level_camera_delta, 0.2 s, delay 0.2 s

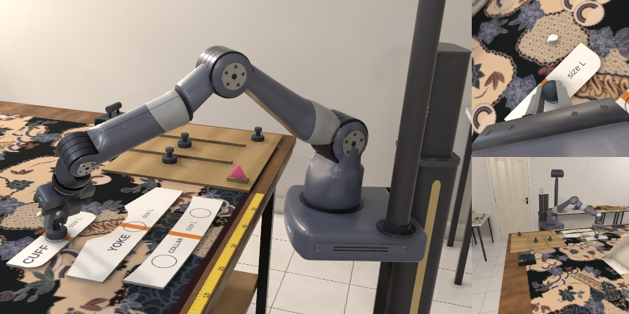R -370 569 1099, -37 85 37, 70 0 71, 25. Base. Camera 614, 1 35 94, 100 -4 0

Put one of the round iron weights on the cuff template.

R500503498500500500519 B500500500
